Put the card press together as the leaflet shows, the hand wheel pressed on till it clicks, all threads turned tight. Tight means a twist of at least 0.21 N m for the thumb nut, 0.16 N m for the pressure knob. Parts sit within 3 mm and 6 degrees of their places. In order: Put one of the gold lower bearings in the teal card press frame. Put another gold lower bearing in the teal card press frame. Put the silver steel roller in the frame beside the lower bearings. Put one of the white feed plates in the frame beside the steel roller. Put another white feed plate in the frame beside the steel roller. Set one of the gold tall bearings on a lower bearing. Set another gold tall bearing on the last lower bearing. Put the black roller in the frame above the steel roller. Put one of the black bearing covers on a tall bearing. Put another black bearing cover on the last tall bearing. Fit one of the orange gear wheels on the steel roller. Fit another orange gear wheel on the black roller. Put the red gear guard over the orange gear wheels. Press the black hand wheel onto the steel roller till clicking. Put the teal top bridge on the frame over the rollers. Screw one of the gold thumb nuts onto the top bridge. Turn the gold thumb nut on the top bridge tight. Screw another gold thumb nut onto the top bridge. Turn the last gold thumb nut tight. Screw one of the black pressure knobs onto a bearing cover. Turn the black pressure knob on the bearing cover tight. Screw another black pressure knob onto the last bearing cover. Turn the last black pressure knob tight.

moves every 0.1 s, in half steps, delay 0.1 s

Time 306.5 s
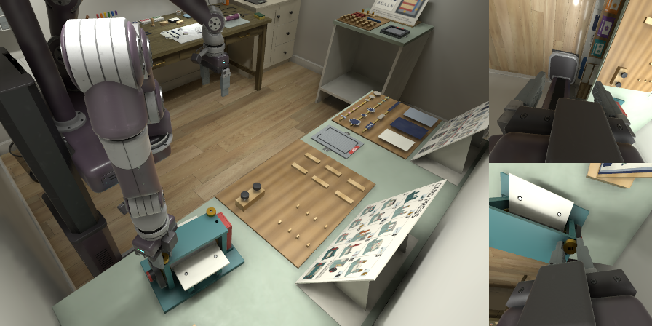C543 R458673340501600499444500417025e458545343 L481636485501600500570500429094e424543474

R508500504500600497500
R508500504500600497500
R508500504500600497500
R507500503500600497500
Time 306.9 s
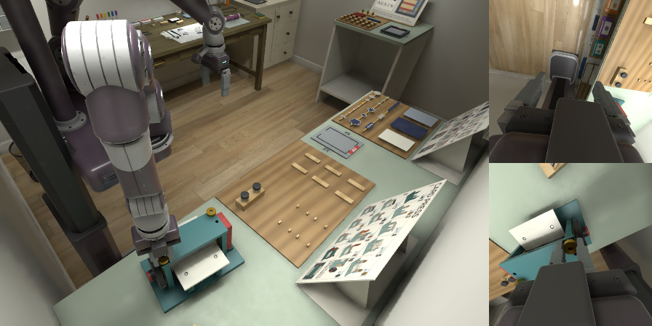C543 R459673340500600499400500491025e458545341 L481636485501600500570500429094e424543474

R507500503500600497500e498502501
R507500503500600497500e496502505 Le500496500
R505500504500598497500
R505500504500600497500
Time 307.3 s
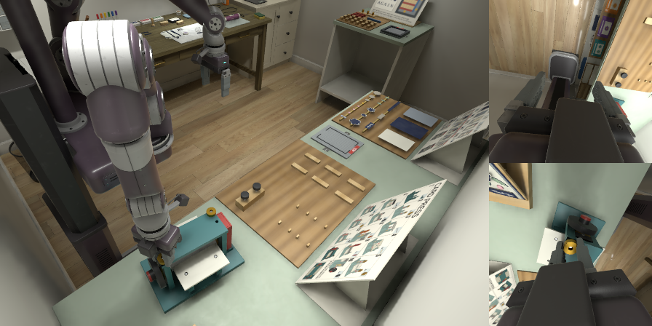C543 R459673340501600499423501564025e458545342 L481636485501600500570500429094e424543474

R505500504500600497500
R504500505500594497512
R504500505500556497500
R504500505502512499500
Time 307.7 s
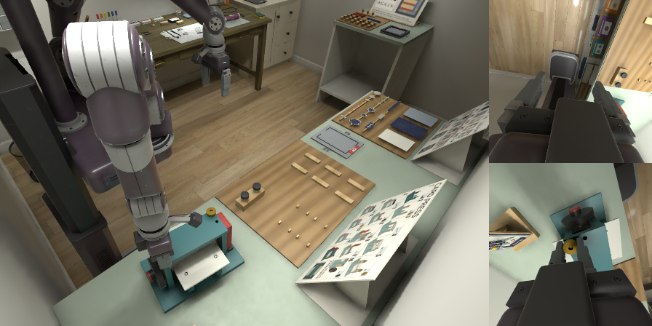C543 R459673340501600499474501597037e459545341 L482636485501600500570500429094e424543474

R500500503500460500500
R497498502499418498500
R497498502499400498500
R498498501497398500500
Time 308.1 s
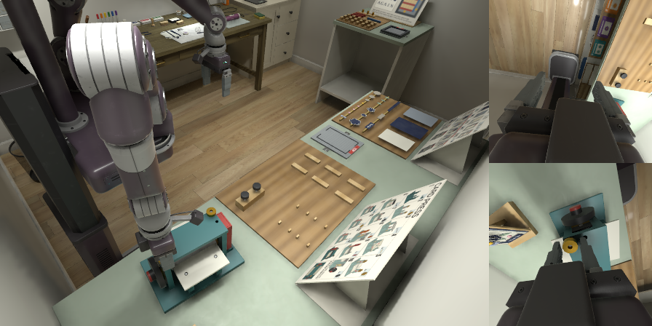C543 R460673340502600500432501573037e458545341 L482637485500600500570500429094e424543474

R500498500497398500500
R498498501498400501500
R498498501498400501500
R498498501500398500500
